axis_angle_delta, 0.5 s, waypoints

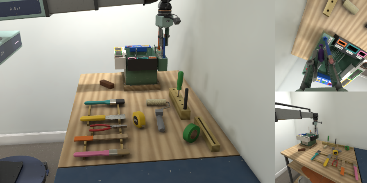R 894 7 237, 0 0 -100, -86 -50 0, 15. Base. Camera 644 -1293 560, 8 91 -41, 100 -9 0

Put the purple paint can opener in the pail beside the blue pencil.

position: 0.0 0.0 -1.8; rotation: -0.95 0.32 0.03 0.1; gripper: 0.0
